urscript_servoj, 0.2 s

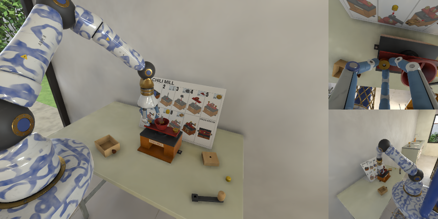R joints -29 44 -47 107 42 48 66, 510 -58 130, 1 -1 -100, -27 -96 1, 23, tips 0 -19 145, 18 13 147, -11 14 146. Torso joints 586. Base. Camera 7 -428 530, 77 43 -47, 50 -86 3
servoj([-0.5002, 0.7601, -0.8274, 1.8608, 0.7265, 0.8453, 1.1433])
rq_move(213)
set_thumb([0.000, -0.019, 0.145])
set_index([0.018, 0.013, 0.147])
set_middle([-0.011, 0.014, 0.146])
set_torso([0.586])
set_base([0.000, 0.000, 0.0000])

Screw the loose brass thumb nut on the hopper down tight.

servoj([-0.4985, 0.7611, -0.8270, 1.8577, 0.7285, 0.8549, 1.1494])
rq_move(210)
set_thumb([0.000, -0.021, 0.145])
set_index([0.018, 0.014, 0.146])
set_middle([-0.013, 0.014, 0.146])
